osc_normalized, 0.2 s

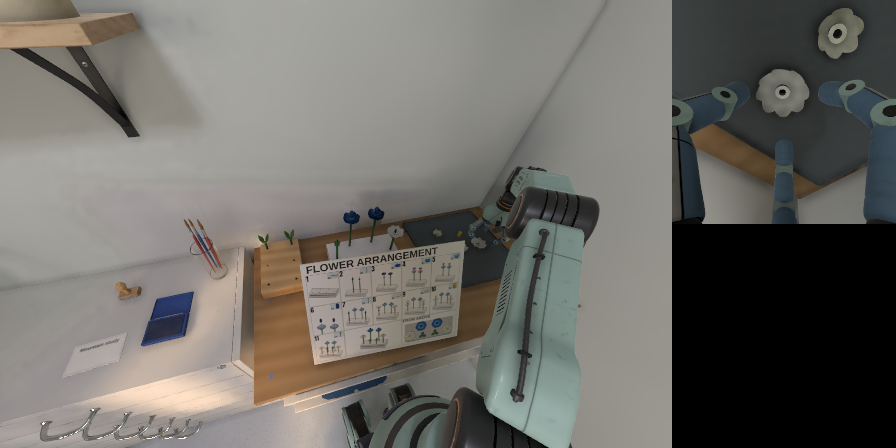R 425 -514 858, 0 0 -100, 98 19 0, 65, tips 0 -40 146, 35 20 146, -35 20 147. Base. Camera 51 187 1509, 66 -20 -72, -28 -96 0

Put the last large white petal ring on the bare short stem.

[-0.003, -0.006, -0.003, 0.000, 0.000, 0.000, 0.08, 0.000, 0.000, 0.000, 0.000, 0.000, 0.000, 0.000, 0.000, 0.000, 0.000, 0.000, 0.000]
